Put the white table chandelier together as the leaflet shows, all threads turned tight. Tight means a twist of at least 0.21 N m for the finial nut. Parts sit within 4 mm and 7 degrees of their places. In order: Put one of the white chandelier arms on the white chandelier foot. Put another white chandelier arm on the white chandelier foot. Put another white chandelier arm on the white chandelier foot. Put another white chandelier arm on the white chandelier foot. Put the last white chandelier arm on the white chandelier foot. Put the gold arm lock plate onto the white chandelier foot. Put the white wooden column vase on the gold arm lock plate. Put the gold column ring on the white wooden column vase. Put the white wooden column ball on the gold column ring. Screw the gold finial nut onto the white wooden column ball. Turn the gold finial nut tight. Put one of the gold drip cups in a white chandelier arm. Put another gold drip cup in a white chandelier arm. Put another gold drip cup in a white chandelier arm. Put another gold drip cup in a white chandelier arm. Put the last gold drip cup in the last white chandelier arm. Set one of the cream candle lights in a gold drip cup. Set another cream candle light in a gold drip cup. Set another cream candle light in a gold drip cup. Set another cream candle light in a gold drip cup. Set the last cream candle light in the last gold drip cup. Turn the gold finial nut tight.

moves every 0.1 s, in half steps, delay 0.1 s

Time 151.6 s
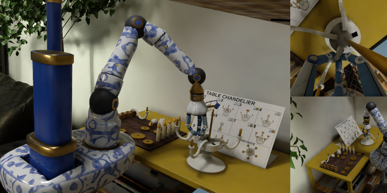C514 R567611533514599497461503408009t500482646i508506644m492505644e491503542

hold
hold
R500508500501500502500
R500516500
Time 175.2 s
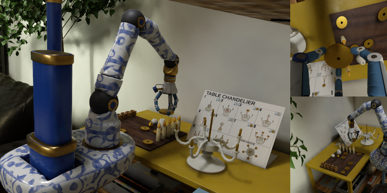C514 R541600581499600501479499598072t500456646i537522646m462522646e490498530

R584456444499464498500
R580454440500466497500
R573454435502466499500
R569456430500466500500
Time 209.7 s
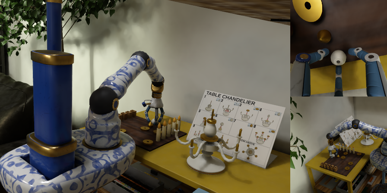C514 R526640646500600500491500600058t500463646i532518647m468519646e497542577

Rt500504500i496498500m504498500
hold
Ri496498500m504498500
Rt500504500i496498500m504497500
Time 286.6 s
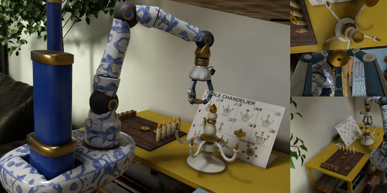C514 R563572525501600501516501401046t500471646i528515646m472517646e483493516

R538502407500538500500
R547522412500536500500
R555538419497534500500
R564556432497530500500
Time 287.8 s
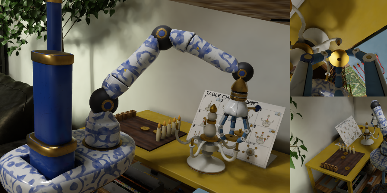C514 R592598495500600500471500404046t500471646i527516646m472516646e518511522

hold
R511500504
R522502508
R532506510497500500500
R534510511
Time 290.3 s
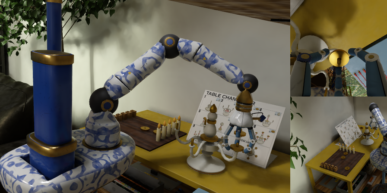C514 R599609498501600499471499404062t500462647i534519647m466520647e526519524

R500496500
R500480500
R500462503
R496440508498496501500
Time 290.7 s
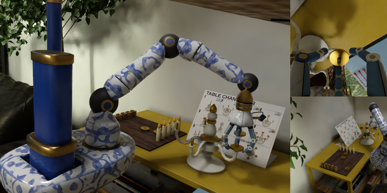C514 R599606498501600499471499404064t500460647i534520647m466520647e525517523

R493424516498492501500
R487412529500486500500
R482408541501482502500
R475410552501478502500
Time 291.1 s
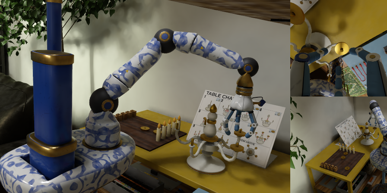C514 R597586504501600499480499402064t500460647i535520647m466520647e518511524

R471418560500474500500t500498500i502501500m498501500
R466428572500472500500
R461442581501468502500
R456462588501466502500
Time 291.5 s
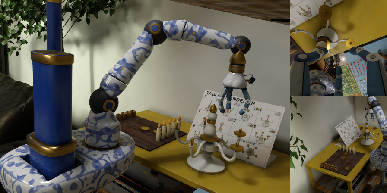C514 R589571519501600499502499400067t500459646i536521647m464521646e507504526

R451480592500466503500
R448498594500466503500
R450512593501466502500
R448522592501466502500
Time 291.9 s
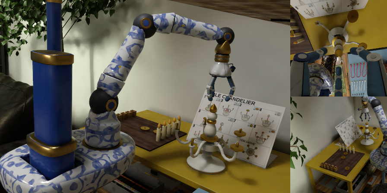C514 R579569537501600499524499403068t500458646i536521647m464521646e497500528

R447528590500466500500
R447532590500466500500
R444532587501466502500
R441532582501466502500
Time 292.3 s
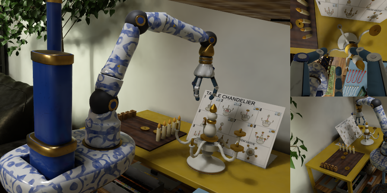C514 R567575556501600499548498412068t500458646i536521647m464521646e490498531

R435532579503464500500
R433532576503464500500
R430534573501464502500
R426534571501462502500
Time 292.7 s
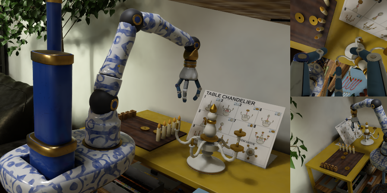C514 R551583575501600500572499431068t500458646i536521647m464521646e485497532

R422534566500462500500
R420532560500464500500
R420532557501464502500
R417532553501462502500
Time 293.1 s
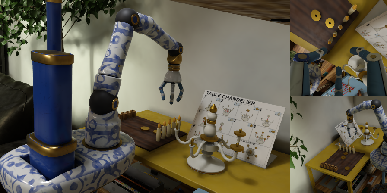C514 R536590588501600499587499451068t500458646i536521647m464521646e481497534

R414532550501462502500
R412532547501462502500
R411534542501464502500
R411536539501464502500
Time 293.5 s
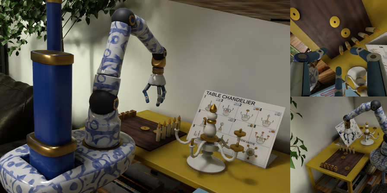C514 R516597598501600500597499477068t500458646i536521647m464521646e477497537

R410538538501464502500
R408542536501466502500
R409546534500468500500
R410548532500472500500
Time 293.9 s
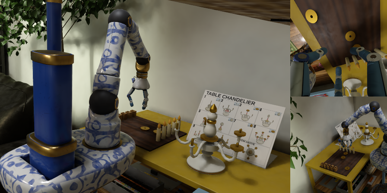C514 R496606606500600500600500504068t500458646i536521647m464521646e473499542

R410552529501474502500
R412558525501476502500
R415562523501478502500
R418564520501480502500
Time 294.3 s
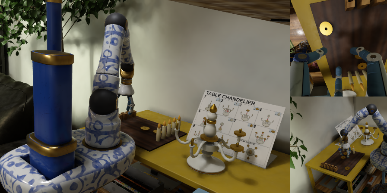C514 R477618612500600500597500523068t500458646i536521647m464521646e468504551

R425562515501484502500
R441548510501488502500
R461532506501492502500
R483516504
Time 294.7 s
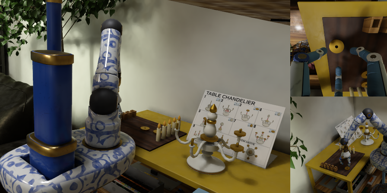C514 R461631615500600500594500534068t500458646i536521647m464521646e463509559

hold
hold
hold
R500508500
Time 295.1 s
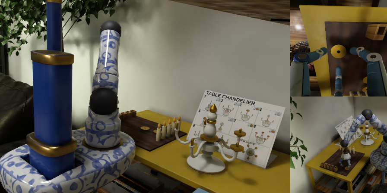C514 R461632615499600500594500534068t500458646i536521647m464521646e463509559

R500520500
R500532500
R500540500
R500536500
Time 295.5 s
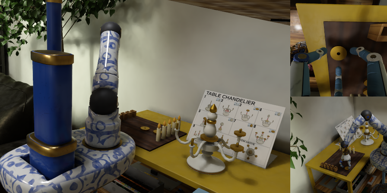C514 R461638615499600500594500534068t500458646i536521647m464521646e463512563

R502526499
R502512499
hold
Rt500503500i498499500m502499500
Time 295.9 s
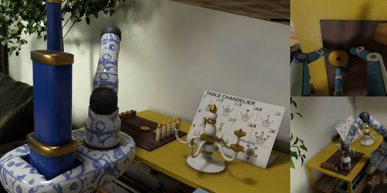C514 R461642615499600500594500534068t500458646i536521646m464521646e463514565

Rt500505500i496498500m504498500
hold
Rt500505500i496498500m504498500
Rt500505500i496498500m504498500
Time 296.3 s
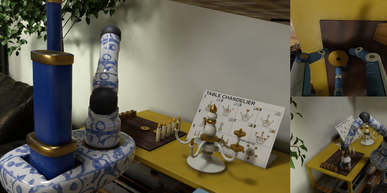C514 R461642615500600500594500534059t500464647i533519646m467519646e463514565

Rt500505500i496498500m504498500
Rt500505500i496498500m504498500
Rt500505500i496498500m504498500
Rt500505500i496497500m504498500
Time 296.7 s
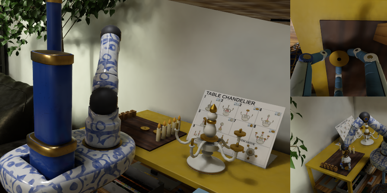C514 R461642615500600501594500534049t500470647i528517647m471517647e463514565

Rt500502499i498498499m502498499
Rt500505498i492495498m508495498
Rt500510496i487492495m513492495
R500498500t500511496i486492495m514492495
R500482500500502500500
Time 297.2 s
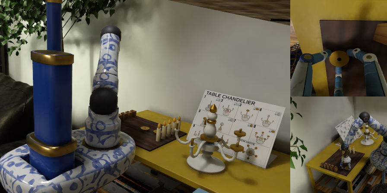C514 R461641615499600500594500534047t500471646i528516646m472516646e463514565

R503460497500504500500
R514434491500512500500
R531416485500522500500
R557424472499530498500
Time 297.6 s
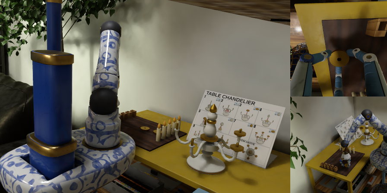C514 R466626613500600501597500523046t500471646i528516646m472516646e464507556

R578444462499534498500
R589460458498536501500
R594470454498536501500
R594474454500536500500
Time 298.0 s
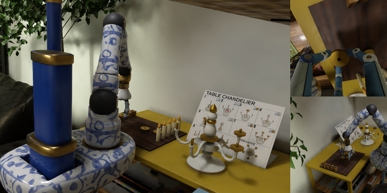C514 R485618604499600501600501496046t500471646i528516646m472516646e470500546

R594474454499534498500
R596474453499534498500
R596474453499536498500
R594474454499536498500
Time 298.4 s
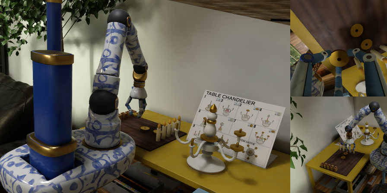C514 R504613595500600501596501473046t500471646i528516646m472516646e475498539

R595474455499536498500
R595474455500534500500
R594474454500534500500
R594474454497536500500
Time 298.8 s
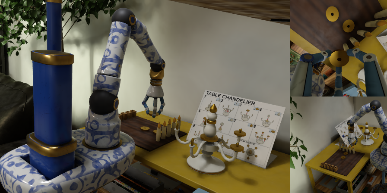C514 R525607585499600501586501448046t500471646i528516646m472516646e480497535

R597474454497536500500
R597474454499534498500
R594474454500534497500
R594474454499536498500
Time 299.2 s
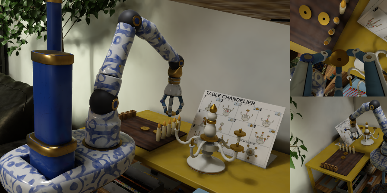C514 R546602575500600501569501428046t500471646i528516646m472516646e486499536

R595474455500536500500
R595474455500536500500
R594474454499534498500
R585480459500530497500
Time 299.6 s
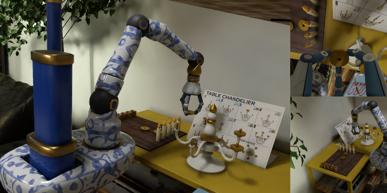C514 R567596566499600500547501412046t500471646i528516646m472516646e496503538

R572488464500526497500
R546506478499518498500
R524522491500508500500
R507520496i486493495
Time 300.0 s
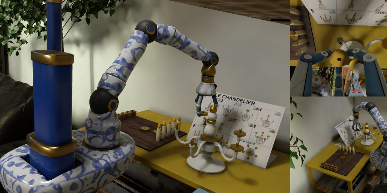C514 R578597561500600500535501406046t500471646i528516646m472516646e503507540

hold
hold
hold
R508500509499502498500
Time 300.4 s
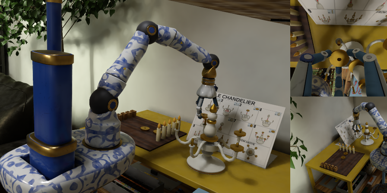C514 R578598560500600501535501406046t500471646i527516646m472516646e503507540

R515504519
R519508526
R520508528
R515512521
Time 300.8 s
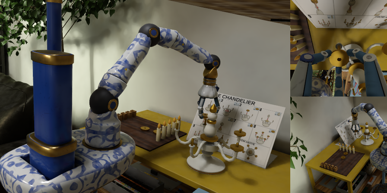C514 R581599565500600500534500406046t500471646i527516646m472516646e506511543

R506516511
R501514502
R500512500
hold
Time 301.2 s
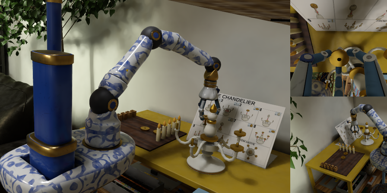C514 R582602567500600500534500406046t500471646i527516646m472517646e508513545

hold
hold
R499512498
R499522498e502510512
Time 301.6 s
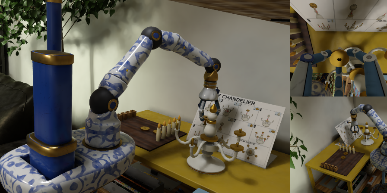C514 R582604567501600500534500406046t500471646i527516646m472517646e508513545

R500526500e503512513
R501524502t500507498i489495496m510494497e505508509
R500516500t500502499i496498499m503498499e505504503
Rt500499500i501500500m499500500
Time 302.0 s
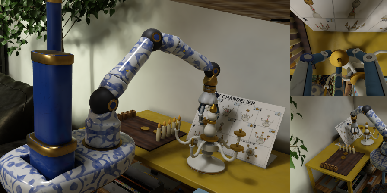C514 R582609567500600500534500406048t500470646i528516646m471517646e509515547

Rt500499500i501501500m499501500
Rt500498500i502501500m499501500
Rt500498500i502501500m498501500
Rt500493500i505502500m495503500
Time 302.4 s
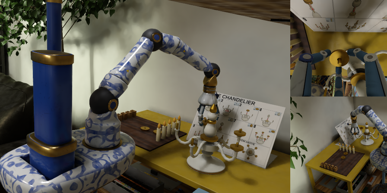C514 R582609567500600500534500406052t500468646i530518646m469518646e509515547

Rt500492500i505502500
Rm497501500
hold
R500496500
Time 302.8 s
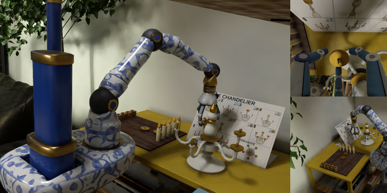C514 R582609567500600500534500406064t500460646i534520647m465520646e509515547

R500482500
R500466500t500498500i502501500m498501500
R498452501
R496448508499498498500
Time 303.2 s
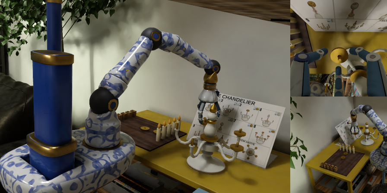C514 R582602567501600500534500406066t500459646i536520646m464520646e507513546

R490470529498496501500
R481496552498496501500
R471512575500494500500
R463516587500492500500
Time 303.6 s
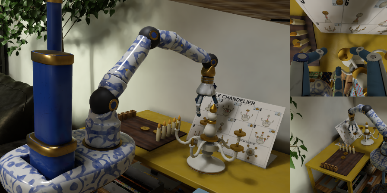C514 R577600580501600499538499408067t500459646i536520646m464521646e505513549

R455518591500492500500
R446522586500492500500
R436522576503490500500
R428520567503490500500
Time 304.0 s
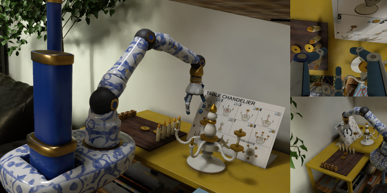C514 R564605597501600500544500410067t500459646i536520646m464521646e499515556

R418520554500492500500
R409520544500492500500
R404520532501490502500
R404522522501490502500
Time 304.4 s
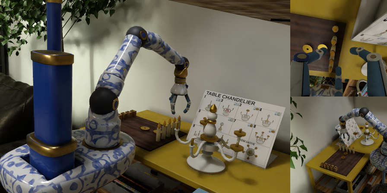C514 R547609605501600500549500413067t500459646i536520646m464521646e489512557

R410538517501492502500
R422558512500492500500
R448576506500492500500
R474584503501494502500
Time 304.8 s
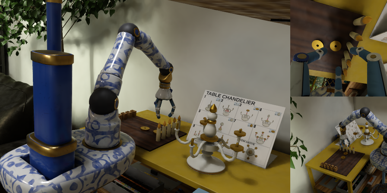C514 R530621608501600500555500416067t500459646i536520646m464521646e483512559

R490570500501496502500
R497548500500496500500
R500522500
hold
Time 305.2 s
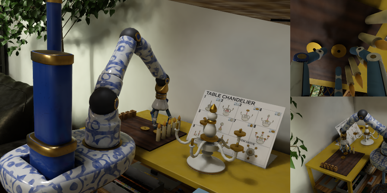C514 R529632608500600500557500418067t500459646i536520646m464521646e485516564

hold
hold
R500510500
R502520499
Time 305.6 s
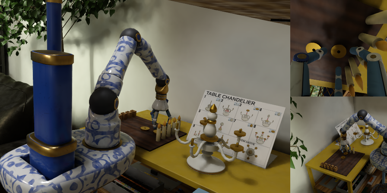C514 R529633608500600500557500418067t500459646i536520646m464521646e485516564

R502532499
R499540498
R498536501
R500524500
